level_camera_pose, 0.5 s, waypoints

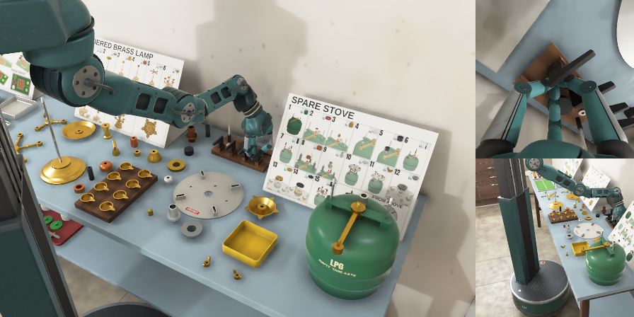R 62 896 1201, 1 100 0, -97 1 24, 2, tips 0 -7 152, 10 5 152, -9 5 152. Base. Camera 928, 0 61 80, 100 0 0
R516724550501600500403501524002t500500500i500500500m500500500 B500500500

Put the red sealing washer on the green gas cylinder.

R515721550500600499403500524000t500511493i483490490m517490490
